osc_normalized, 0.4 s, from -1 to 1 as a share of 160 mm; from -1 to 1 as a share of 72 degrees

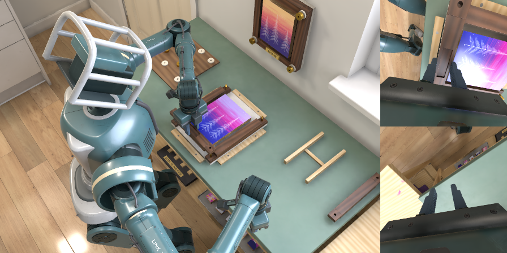R 366 -328 123, -1 1 -100, -2 100 1, 33. L 285 78 84, -1 0 -100, 92 40 -1, 29. Base. Camera 158 -764 1261, 8 58 -81, 97 -24 -7

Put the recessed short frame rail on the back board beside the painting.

[0.000, 0.000, 0.000, 0.000, 0.000, 0.000, 0.40, -0.004, -0.004, -0.013, 0.001, 0.000, -0.006, 0.63, 0.000, 0.000, 0.000]
